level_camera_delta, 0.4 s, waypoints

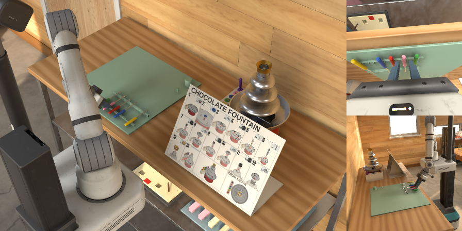R -331 1340 1507, 41 81 42, -71 0 70, 26. Base. Camera 1384, -2 68 73, 100 3 0

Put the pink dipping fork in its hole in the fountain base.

R500515500 B500500500
